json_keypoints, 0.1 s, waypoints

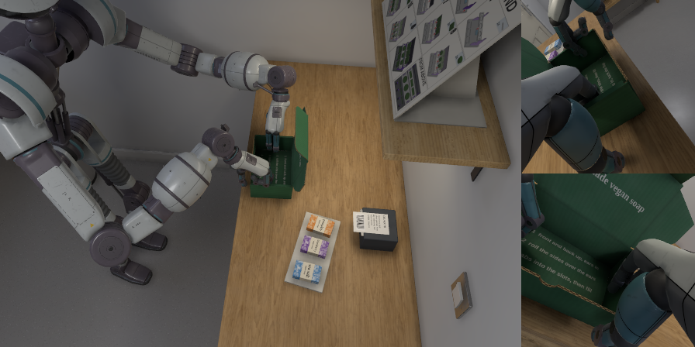R 651 27 919, 1 -4 -100, 99 14 0, 37, tips 21 19 154, 21 98 154, 8 54 93. L 650 256 892, 0 0 -100, -21 98 0, 52, tips 21 -19 153, 29 -91 154, 6 -92 153. Base. Camera 915 -831 2220, -16 56 -81, 96 28 0
{"right": {"points": [650.1, 31.7, 1038.5, 622.7, 22.5, 918.6, 678.9, 30.5, 918.6], "thumb": [21.1, 18.8, 153.6], "index": [21.4, 97.6, 154.4], "middle": [8.5, 54.5, 93.3]}, "left": {"points": [650.2, 255.8, 1012.5, 642.8, 291.6, 892.6, 657.7, 221.0, 892.3], "thumb": [21.3, -19.0, 153.4], "index": [29.4, -91.4, 154.2], "middle": [5.9, -91.6, 153.4]}, "base": [0.0, 0.0, 0.000]}

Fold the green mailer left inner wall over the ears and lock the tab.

{"right": {"points": [655.7, 27.5, 1020.6, 621.5, 19.8, 902.3, 678.6, 27.3, 899.4], "thumb": [21.0, 18.7, 153.6], "index": [20.5, 97.9, 154.4], "middle": [8.4, 54.5, 92.4]}, "left": {"points": [656.7, 251.4, 1056.6, 648.9, 286.4, 937.0, 663.8, 218.4, 936.3], "thumb": [21.3, -19.5, 152.6], "index": [29.5, -88.3, 154.0], "middle": [5.9, -90.7, 153.8]}, "base": [0.4, -0.1, -0.001]}
